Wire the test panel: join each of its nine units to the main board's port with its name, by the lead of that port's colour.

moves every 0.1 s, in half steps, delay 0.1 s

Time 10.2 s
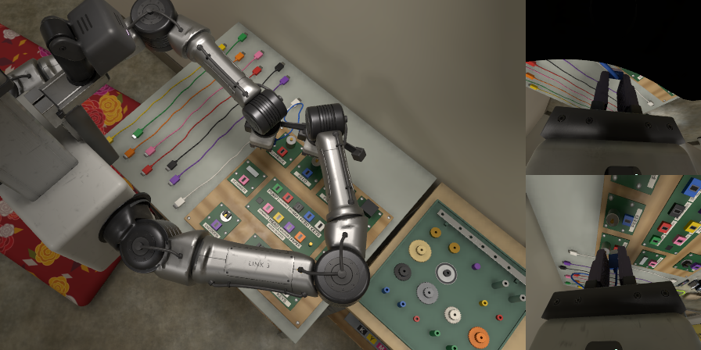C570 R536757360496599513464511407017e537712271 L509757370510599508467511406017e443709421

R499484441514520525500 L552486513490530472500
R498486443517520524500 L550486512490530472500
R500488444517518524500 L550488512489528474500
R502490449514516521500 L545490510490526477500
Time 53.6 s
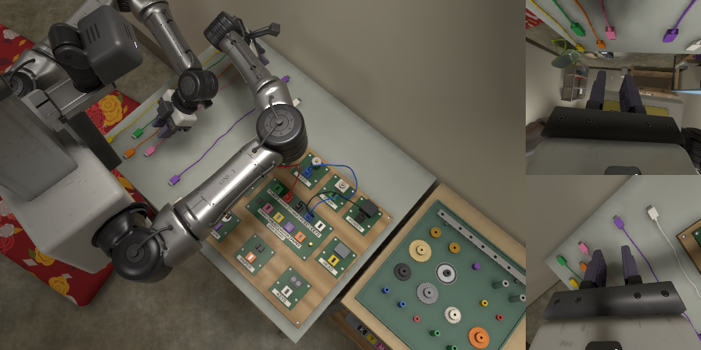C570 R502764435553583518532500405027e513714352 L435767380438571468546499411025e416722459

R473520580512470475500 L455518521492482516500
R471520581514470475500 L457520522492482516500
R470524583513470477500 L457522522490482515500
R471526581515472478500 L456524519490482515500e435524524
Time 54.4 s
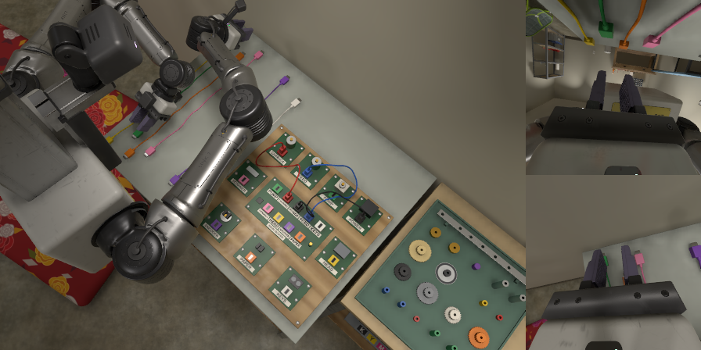C570 R490776469561554558569499428027e492725371 L416778389437550441568500427025e388734470

R489536534517476485500 L481528510489486511500
R495530519514482491500 L491522505493488508500
R501520509509488493500 L497514501496492505500
R499510502505494498500
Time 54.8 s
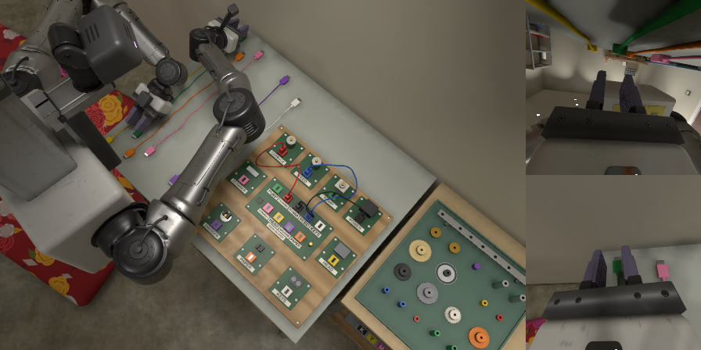C570 R488782475557543570578500437027e490731371 L414782390439543433574500433025e381739471

R500504500503496499500 L500502500
hold
hold
hold
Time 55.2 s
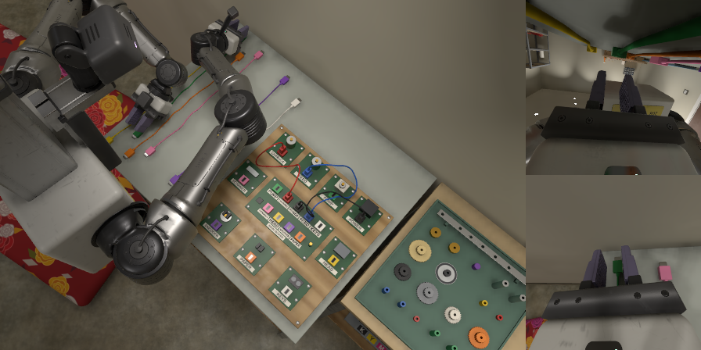C570 R488782475556542572579500439027e490731371 L414783390439542433574500433025e381739471

R500510500 L500510500498500499500
R502522501499500502500 L502522501
R503530499 L500528500
R503528499 L500528500
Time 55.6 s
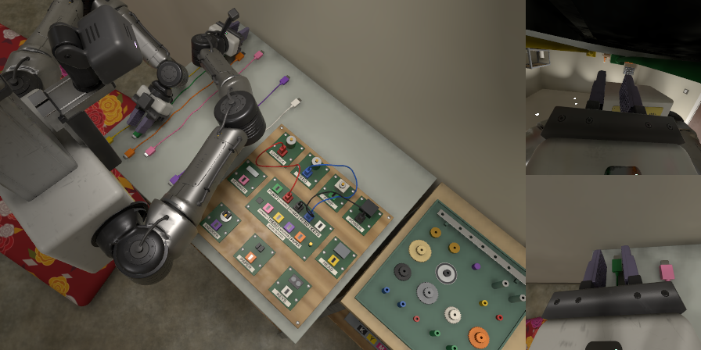C570 R489786475555542572579500439027e490734371 L414786391439542432574499433025e381741470

R500524500e496524499 L500524500500498500500
R500520500e500526496 L500518500
R501512498e501518496 L500510500
hold
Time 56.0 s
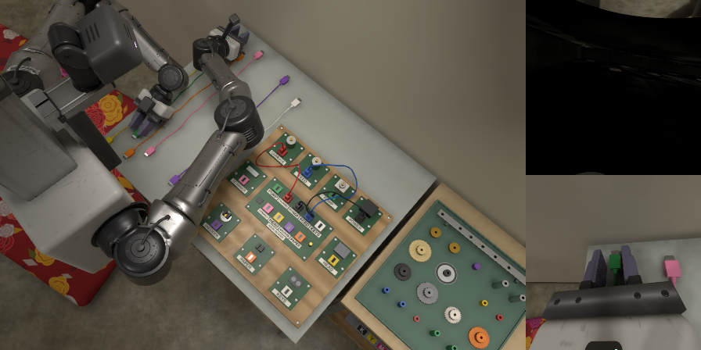C570 R489790474555542572579500439027e489738371 L414790390440542432575500434025e381743470

R500500500
R499500502500500500473 L500500500500500500475
hold
R500500500
hold
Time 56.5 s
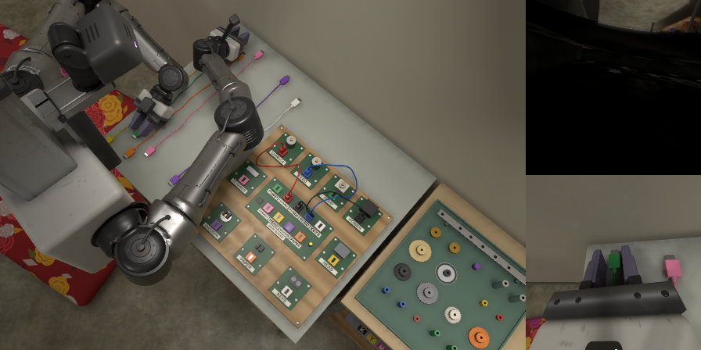C570 R489790475555542572579500439027e489738371 L414790390440542432575500434025e381743470

hold
hold
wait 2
R500492500497502501500 L500496500503504499500
R501482498496506505500 L503488499506508496500
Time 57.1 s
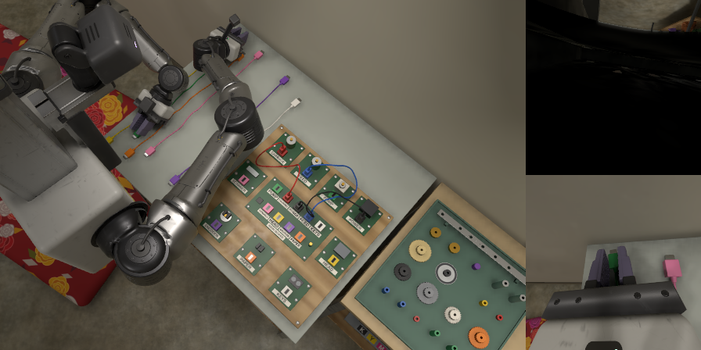C570 R489790474555543572579500439017e489738371 L414790390440542432575500434017e382743470

R506466491492512510500 L508474497509512493500
R514454480489520513500 L515462495513518488500
R525442463485524518500 L526450489517524485500
R532436446481528521500 L538444485518528481500
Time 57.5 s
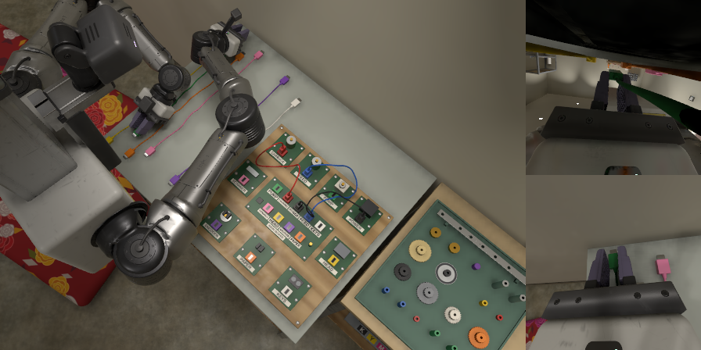C570 R490782472559551563572501431017e492731370 L416784390436551442567500426017e389737469

R541436428482530523500 L551444479519530479500e590440479
R545442419484530524500 L556448477518530477500e593438470
R550450410486530525500 L561452475518530477500
R554456407486530525500e563460443 L564458474516530476500
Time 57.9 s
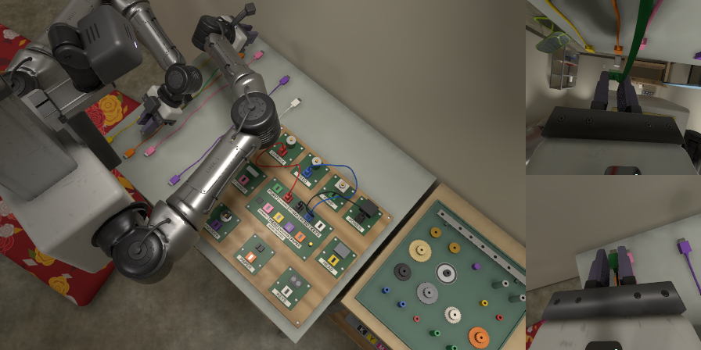C570 R498770457560567544557503418017e504722362 L426773386435567463551502414017e408725464

R554464405487530527500 L567464472514528475500
R556468402487530527500 L569470473512528475500
R555472399489530528500 L569474473512530475500
R555474397492530527500 L569474471510530474500
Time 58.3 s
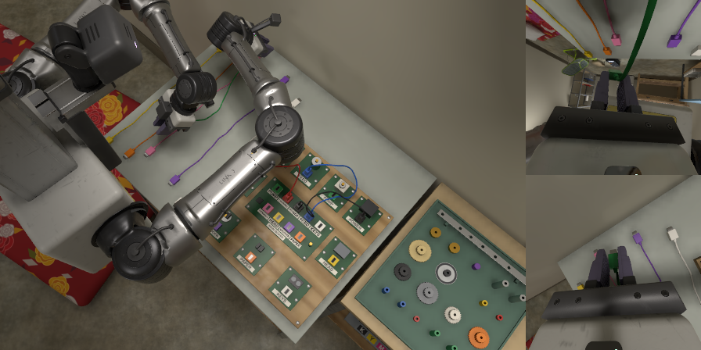C570 R508763440554579528540505409017e514718352 L438766381442579481535504406017e420717457

R556476395494530528500 L570474469508530473500
R556476395495528528500e554492412 L571474472509530471500
R556476395497528529500e549492408 L571472472506530472500
R554476394498528527500e544496403 L572472470505528472500
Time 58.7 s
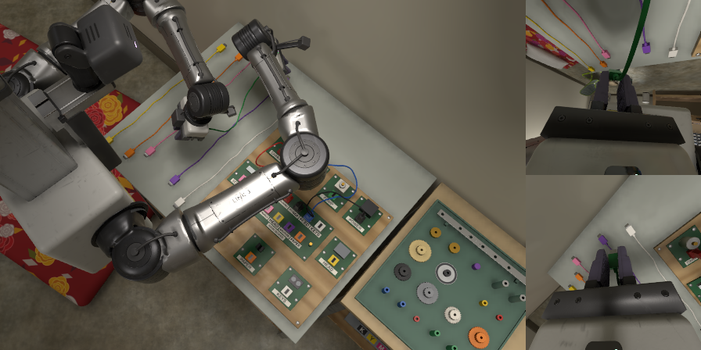C570 R520757416540591513518506402017e528715330 L454760374458591501512506401017e434708443

R552478394500528528500e538498397 L572474470502528473500
R550476393500528528500e533498393 L573470468503528471500
R550478393502526527500 L573472468500528472500
R550478395502526527500 L573472468500528472500
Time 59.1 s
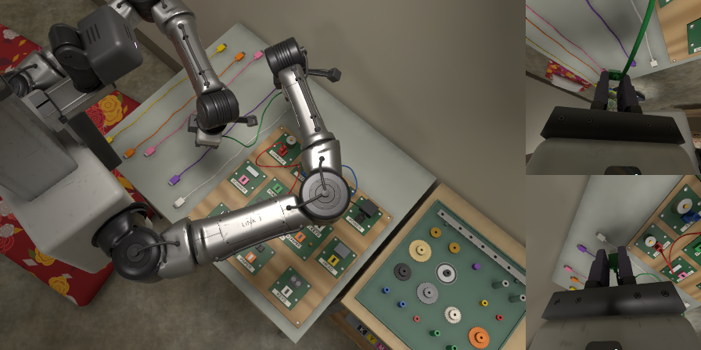C570 R529753397526596508499508400017e534715314 L467756369474596508495507400017e439704436

R548486394504526527500 L574480469498530473500
R546486393507528526500 L576482465498530473500
R543494395507526526500 L576490465496530473500
R545502397509526527500 L574496465494530472500e517502472
